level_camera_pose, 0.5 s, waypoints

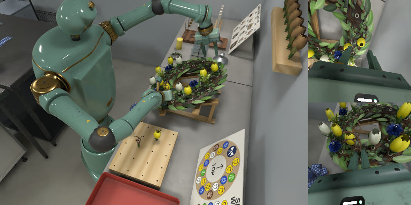R 66 791 767, 41 57 71, 90 -40 -20, 11. L 282 625 894, 33 94 -10, 89 -35 -31, 47. Base. Camera 971, -1 75 67, 100 1 0
R516698442541557571590460480011 L570656474533594490589465469047 B500500500

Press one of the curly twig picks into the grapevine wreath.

R517700441541557572590461480007
